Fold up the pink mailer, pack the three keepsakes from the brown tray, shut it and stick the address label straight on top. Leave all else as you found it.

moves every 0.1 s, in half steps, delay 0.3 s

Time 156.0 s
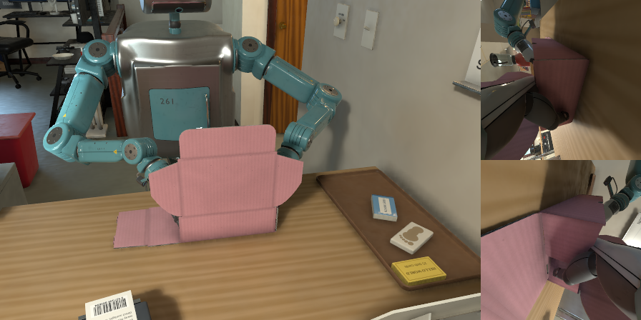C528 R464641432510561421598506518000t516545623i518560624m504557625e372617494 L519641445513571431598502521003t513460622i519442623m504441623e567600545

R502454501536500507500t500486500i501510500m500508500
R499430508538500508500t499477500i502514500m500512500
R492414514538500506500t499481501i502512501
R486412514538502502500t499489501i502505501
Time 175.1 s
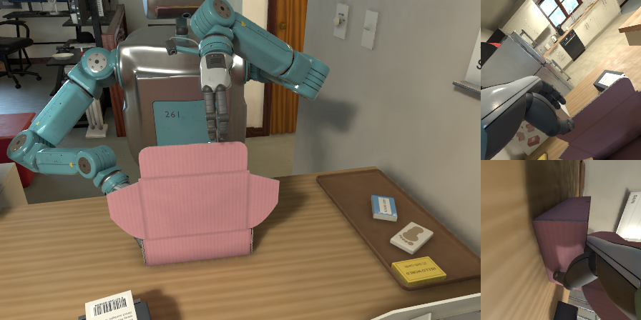C528 R446640414512570430599498515004t514540622i519558623m504560624e356616478 L486570408503598483482517597035t515478624i522429625m504428625e537560472

L501548498t500498500m500504500
L500530494t500497500i500504500m500504500
L501510490i500504500m500504500
L501502490t499497500m500504500
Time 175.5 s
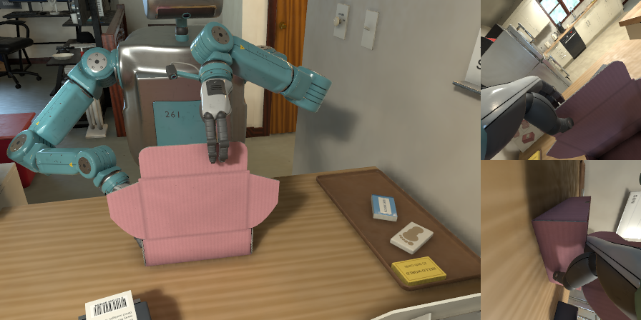C528 R446640414511571430599498515004t514540622i519558623m504560624e356616478 L486581408503598482480518596026t516474624i521434625m504434625e539568472

L503502491498500499500i500504500m500504500
L503504492486500497500t500497500i500504500m500504500
L501506496472500494500t500497500i500504500m500504500
L501508498467500492500t500496500i500504500m500504500e522514510
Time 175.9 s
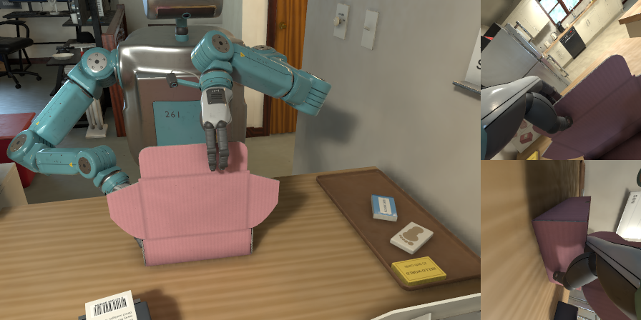C528 R446640414511570430599498515004t514540622i519558623m504560624e356616478 L486584407503598482480518596018t515472624i521438625m504438625e539570472

L501508498467498492500t500498500i499501500m501500500
L501512496467500492500t501488496i499507497m500503498
L502514494466500494500t501485495i499509496m500503498
L503514492464500494500t501489496i500506497
